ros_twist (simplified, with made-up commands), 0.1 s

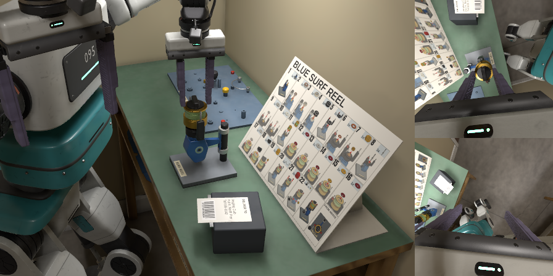R 243 -278 405, 0 0 -100, -63 -78 0, 128. L 336 145 218, 0 0 -100, -92 -39 -1, 52. Base. Camera 552 -786 757, -16 81 -56, 98 20 1

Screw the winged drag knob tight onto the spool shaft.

right_twist: {linear: {x: 0.000, y: 0.000, z: 0.000}, angular: {x: 0.00, y: 0.00, z: 0.00}}
right_gripper: {position: 0.128}
left_twist: {linear: {x: 0.000, y: 0.000, z: 0.000}, angular: {x: 0.00, y: 0.00, z: 0.00}}
left_gripper: {position: 0.012}
cmd_vel: {linear: {x: 0.000, y: 0.000}, angular: {z: 0.00}}
